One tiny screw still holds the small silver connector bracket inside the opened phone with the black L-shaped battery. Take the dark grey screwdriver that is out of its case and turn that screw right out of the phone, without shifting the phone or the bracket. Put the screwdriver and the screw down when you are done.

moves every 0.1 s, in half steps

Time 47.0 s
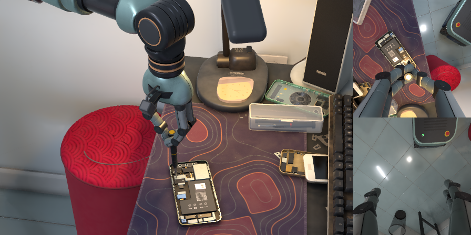C540 R325691341500600500581500558126t500425646i512574647m488574647e280649404 L494678449500600500410500545000t500506645i512495646m488496646e431620498

L497500495500444500500
L498500497500444500500
L498500497500444500500
L499500498500446500500
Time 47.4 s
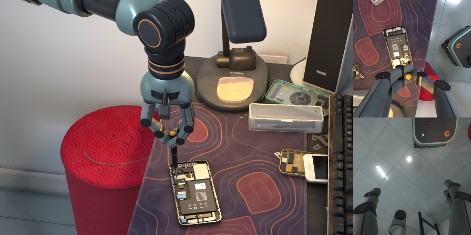C540 R325691341500600500581500558126t500425646i512574647m488574647e280649404 L494678448500600500400500505000t500506645i512495646m488496646e431620497

L501500497500446500500
L501500497500446500500
L500500496500446500500
L500500496500444500500
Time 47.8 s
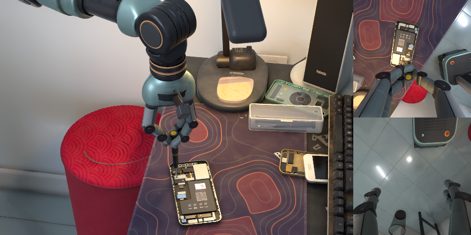C540 R325691341500600500581500558126t500425646i512574647m488574647e280649404 L495678447500600500404500471000t500506645i512495646m488496646e431620495

L501500497500444500500
L501500497500446500500
L501502497500444500500
L502500499500444500500
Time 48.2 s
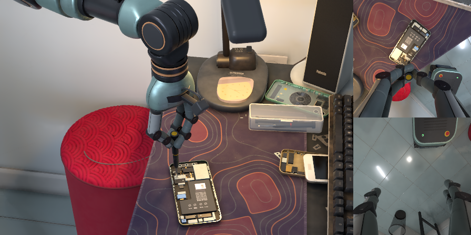C540 R325691341500600500581500558126t500425646i512574647m488574647e280649404 L495678446500600500427500432000t500506645i512495646m488496646e431620494

L503500501500444500500
L501500502499446498500
L500500500499446498500
L503500501500444500500
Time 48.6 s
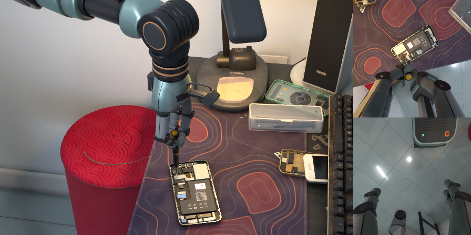C540 R325691341500600500581500558126t500425646i512574647m488574647e280649404 L496678446501600500459500409000t500506645i512495646m488496646e431620494

L503500501500444500500
L503500501500444500500
L503500501500446500500
L502500503500446500500
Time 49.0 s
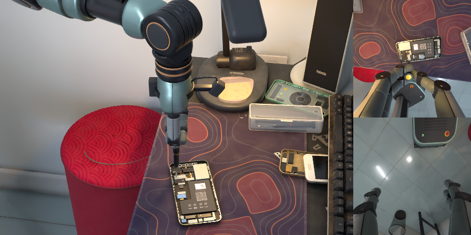C540 R325691341500600500581500558126t500425646i512574647m488574647e280649404 L497678446500600500498500400000t500506645i512495646m488496646e432620492

L502500503500444500500
L502500503500444500500
L502500503500444500500
L502500503500446500500
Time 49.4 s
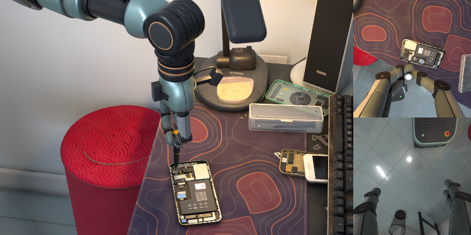C540 R325691341500600500581500558126t500425646i512574647m488574647e280649404 L498678447500600500533500406000t500505645i512495646m488496646e432620492

L500500504500446500500
L500500504500446500500
L500500504500458500500
L499500503500478500500
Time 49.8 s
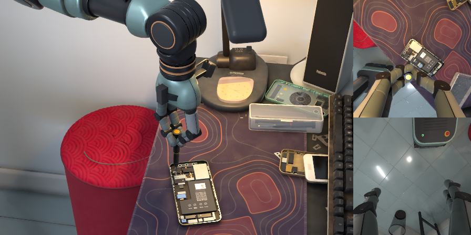C540 R325691341500600500581500558126t500425646i512574647m488574647e280649404 L499678447500600500566500425000t500505645i512495646m488496646e432619492

hold
hold
L497492502
L496486500500508500500
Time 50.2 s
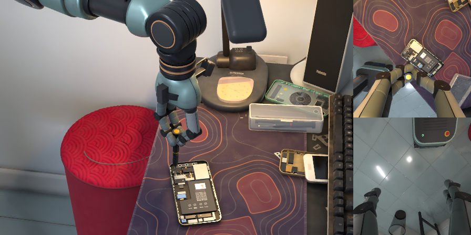C540 R325691341500600500581500558126t500425646i512574647m488574647e280649404 L499677448500600500567500425000t500505645i512495646m488496646e432619492

L496486497500548500500t500495498i500504499m500503499
L493492495500592500500t500496498i500503499m500502499
L490496494500616500500
L486498496500622500500t500495498i500504499m500503499
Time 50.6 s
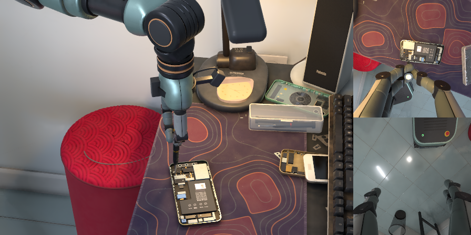C540 R325691341500600500581500558126t500425646i512574647m488574647e280649404 L498676447500600500519500402000t500506645i512495646m488496646e432619492

L487496498500626500500t500494497i500505498m500503498
L487496501500624500500m500504498
L489496504500624500500
L488496507500624500500
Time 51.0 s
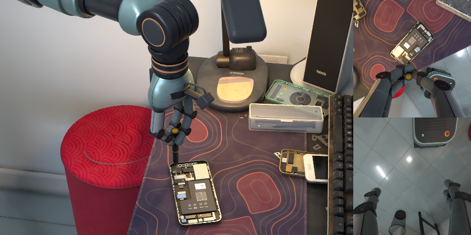C540 R325691341500600500581500558126t500425646i512574647m488574647e280649404 L495676447500600500426501432000t500505645i512495646m488496646e431620494

L490498506500620500500
L491498508500618500500
L493496508500616500500
L495496512500620500500
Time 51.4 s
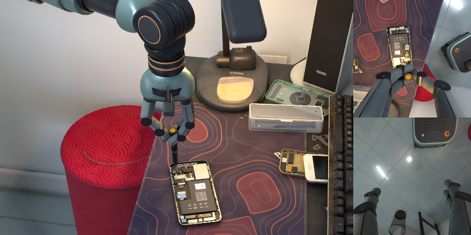C540 R325691341500600500581500558126t500425646i512574647m488574647e280649404 L494676448500600500401500511000t500505645i512495646m488496646e431620497

L497498511500618500500
L499498510500618500500
L500496509500618500500
L503496510500616500500
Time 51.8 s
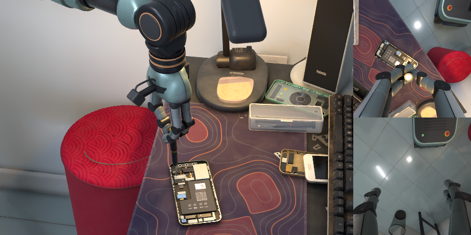C540 R325691341500600500581500558126t500425646i512574647m488574647e280649404 L495676450500600500443500582000t500505645i512495646m488496646e431619499

L505496509500612500500
L506496506500612500500
L505498502502614499500
L506498499502612499500
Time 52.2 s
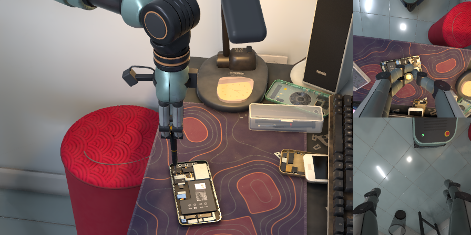C540 R325691341500600500581500558126t500425646i512574647m488574647e280649404 L496676451500600500521500598000t500505645i512495646m488496646e432618499

L507496501500614500500
L507496501500612500500
L505496497500612500500
L505498493500614500500
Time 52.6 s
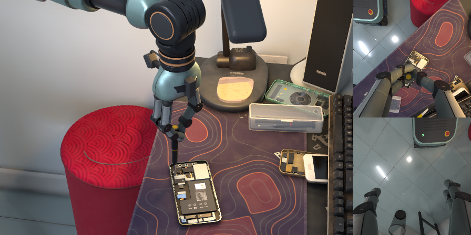C540 R325691341500600500581500558126t500425646i512574647m488574647e280649404 L498676451500600500586500552000t500505645i512495646m488496646e432618496

L503498494500612500500
L501496493499614498500
L498496492501616497500
L496498493501592497500
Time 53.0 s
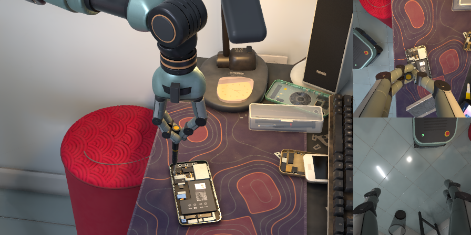C540 R325691341500600500581500558126t500425646i512574647m488574647e280649404 L499676449500600500596500473000t500505645i512495646m488496646e433618494

L498498497500548500500
Lt500495498i500504498m500503499
L498496501t500496498m500502499
hold
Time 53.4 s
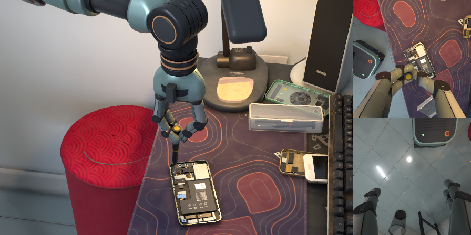C540 R325691341500600500581500558126t500425646i512574647m488574647e280649404 L499676449500600500592500462000t500506645i512495646m488496646e433618493

Li500503499
hold
L496496500501500497500
L495496498502500495500
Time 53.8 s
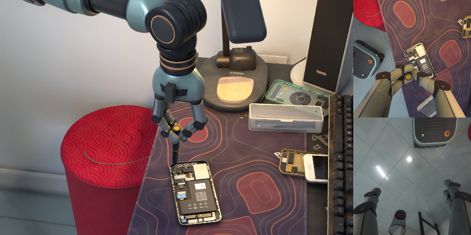C540 R325691341500600500581500558126t500425646i512574647m488574647e280649404 L499676449501600500592499462000t500506645i512495646m488496646e432618493

L493496499501500493500
L493496499501500493500
L495496498502500495500
hold
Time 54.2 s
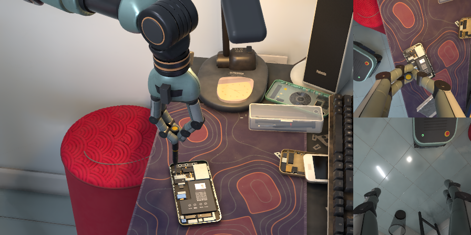C540 R325691341500600500581500558126t500425646i512574647m488574647e280649404 L498676448506600501592495462000t500506645i512495646m488496646e431619496

L496498500501500497500
hold
hold
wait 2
L498498501
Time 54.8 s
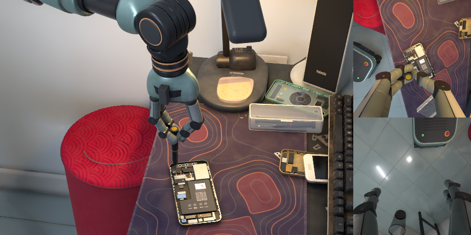C540 R325691341500600500581500558126t500425646i512574647m488574647e280649404 L498676448506600502592495462000t500506645i512495646m488496646e431620496

L498500501
L498502501
L497504499
L496504500
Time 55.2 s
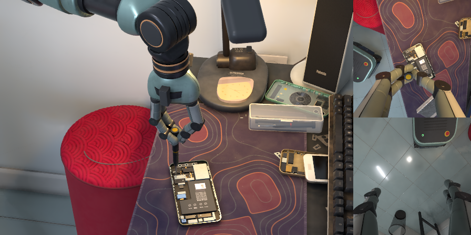C540 R325691341500600500581500558126t500425646i512574647m488574647e280649404 L498677448506600502592495462000t500506645i512495646m488496646e431620496

hold
Lt500495498i500504498m500503499
Lt500494498
L498500501i500505498m500504499
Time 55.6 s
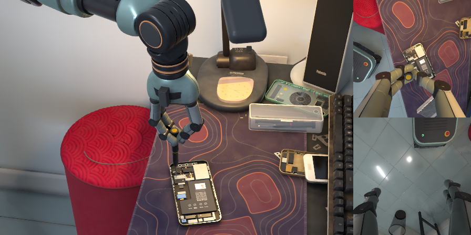C540 R325691341500600500581500558126t500425646i512574647m488574647e280649404 L498677448507600501592495462000t500506645i512495646m488496645e431620496

Lt500494497
L497500502500486500500t500494497
L497500504500462500500
L497500504500442500500
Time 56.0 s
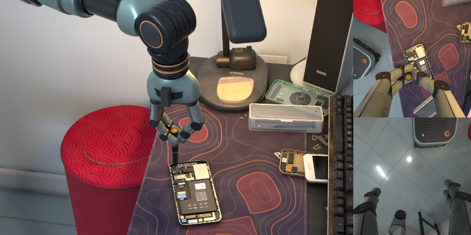C540 R325691341500600500581500558126t500425646i512574647m488574647e280649404 L498677448506600502595495468000t500505645i512495646m488496646e431620495

L499500503500436500500
L497502504500436500500
L496500505500436500500
L496500505500436500500
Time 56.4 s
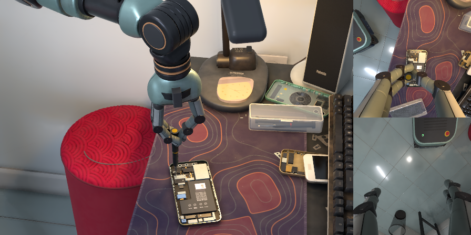C540 R325691341500600500581500558126t500425646i512574647m488574647e280649404 L498677449505600505598495519000t500505645i512495646m488496646e431620494

L497500504500436500500
L497500504500434500500
L496500505500436500500
L496500505500436500500
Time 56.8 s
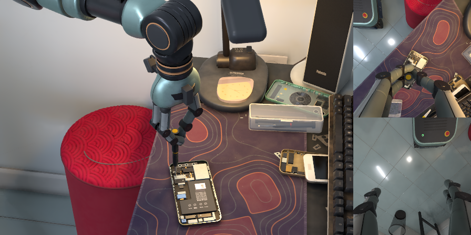C540 R325691341500600500581500558126t500425646i512574647m488574647e280649404 L498677450502600506583495556000t500505645i512495646m488496646e432620492

L496500505500436500500
L496500505500434500500
L495500503500436500500
L495500503500436500500
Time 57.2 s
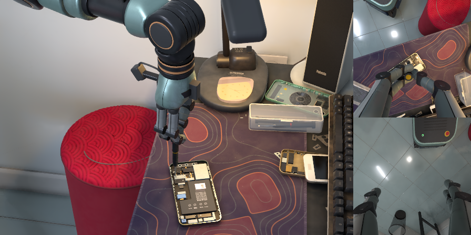C540 R325691341500600500581500558126t500425646i512574647m488574647e280649404 L498677450499600506545495589000t500505645i512495646m488496646e432619492

L495500503500436500500
L495500503500436500500
L492500502500434500500
L492500502500434500500
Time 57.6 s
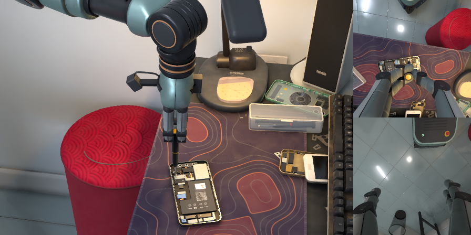C540 R325691341500600500581500558126t500425646i512574647m488574647e280649404 L497677450497600505506495600000t500505645i512495646m488496646e432619492

L495500503500436500500
L495502503500436500500
L494500501500436500500
L493500499500434500500
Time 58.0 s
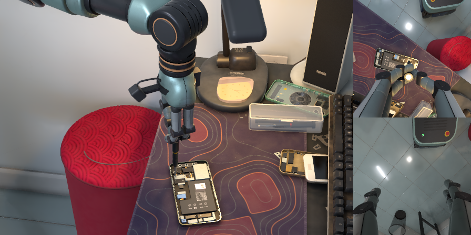C540 R325691341500600500581500558126t500425646i512574647m488574647e280649404 L496677450495600503456495590000t500505645i512495646m488496646e433619493

L495500498500434500500
L495500498500436500500
L495500498500436500500
L495500498500436500500
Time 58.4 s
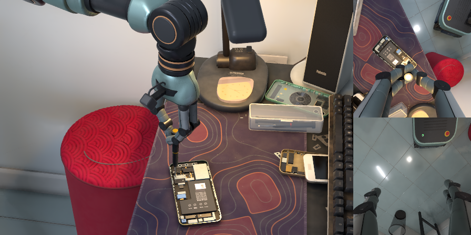C540 R325691341500600500581500558126t500425646i512574647m488574647e280649404 L496677450494600500420495560000t500505645i512495646m488496646e432618494

L496500497500436500500
L497500499500436500500
L497502499500436500500
L497500499500436500500
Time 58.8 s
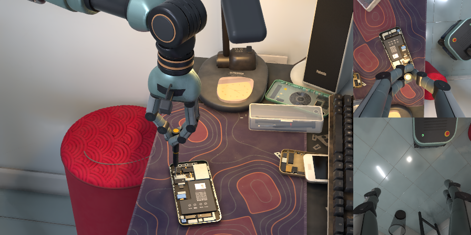C540 R325691341500600500581500558126t500425646i512574647m488574647e280649404 L495677449494600498403495525000t500505645i512495646m488496646e432618495

L496500497500434500500
L497500499500436500500
L497500499500436500500
L496500500499436498500
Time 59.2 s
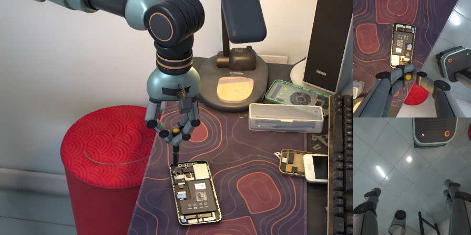C540 R325691341500600500581500558126t500425646i512574647m488574647e280649404 L495677449496600496404495473000t500505645i512495646m488496646e432618497

L496500497499436498500
L499500498498434501500
L500500500498436501500
L500502500500436500500
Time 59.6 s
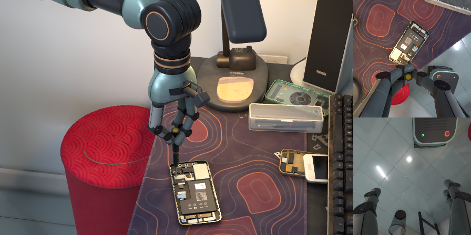C540 R325691341500600500581500558126t500425646i512574647m488574647e280649404 L496677448499600493426495433000t500505645i512495646m488496646e432618498

L500500500500436500500
L499500498500436500500
L500500500500436500500
L500500500500438500500
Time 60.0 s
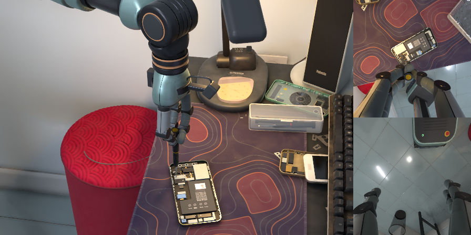C540 R325691341500600500581500558126t500425646i512574647m488574647e280649404 L496677448502600494464495407000t500505645i512495646m488496646e431619499

L500500500500436500500
L500500500500436500500
L501500502500436500500
L501500502500436500500
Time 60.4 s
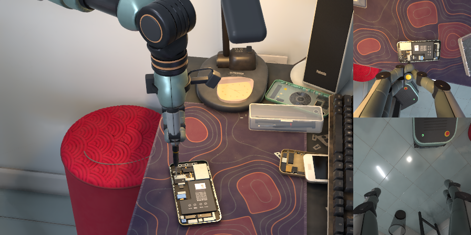C540 R325691341500600500581500558126t500425646i512574647m488574647e280649404 L497677448504600495509495401000t500505645i512495646m488496646e431619499

L500500500500436500500
L501500502500436500500
L501500502500436500500
L499500503500452500500
